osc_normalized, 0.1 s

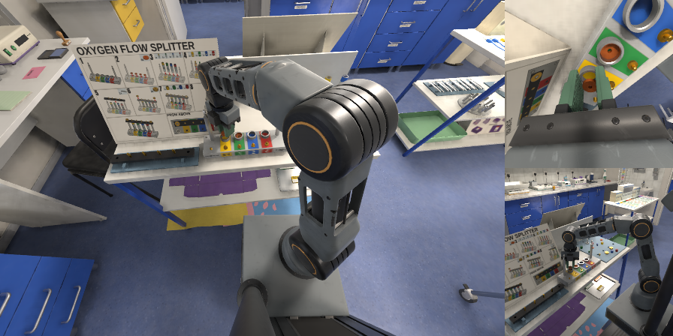R 422 250 68, 0 0 -100, -68 -74 0, 21. Base. Camera 8 166 495, 52 -1 -86, -1 -100 0

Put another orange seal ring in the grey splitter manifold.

[0.000, 0.002, -0.022, 0.000, 0.000, 0.000, 0.64, 0.000, 0.000, 0.000]
